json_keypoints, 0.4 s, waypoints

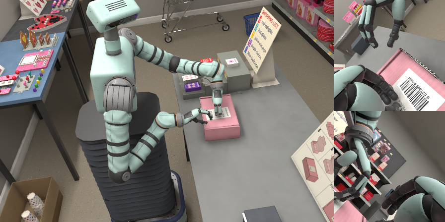R 383 -138 924, 78 -1 -63, 63 -2 78, 20, tips 13 23 105, 17 55 105, 3 55 105. L 445 -54 883, 0 -2 -100, 7 100 -2, 6, tips 14 -33 101, 18 -49 103, 3 -53 103. Base. Camera 211 -1153 1832, 0 78 -63, 99 -10 -12
{"right": {"points": [289.9, -136.7, 998.9, 370.9, -138.1, 908.1, 395.8, -138.8, 939.1], "thumb": [12.8, 22.7, 104.8], "index": [17.4, 55.0, 105.0], "middle": [3.4, 55.3, 105.0]}, "left": {"points": [444.3, -51.9, 1003.1, 445.7, -41.7, 882.8, 443.8, -67.2, 883.4], "thumb": [13.9, -33.0, 101.2], "index": [17.6, -49.1, 102.6], "middle": [3.3, -53.2, 102.7]}, "base": [0.0, 0.0, 0.000]}

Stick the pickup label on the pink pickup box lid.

{"right": {"points": [301.1, -204.7, 1005.0, 387.4, -201.2, 919.4, 410.4, -200.5, 951.8], "thumb": [13.2, 22.9, 104.7], "index": [17.4, 55.1, 104.9], "middle": [2.8, 55.6, 105.8]}, "left": {"points": [415.1, -51.8, 1001.4, 417.2, -28.3, 880.8, 413.4, -80.5, 882.0], "thumb": [12.4, -15.9, 105.2], "index": [17.6, -61.1, 105.6], "middle": [3.3, -61.8, 106.1]}, "base": [0.1, 0.0, 0.000]}
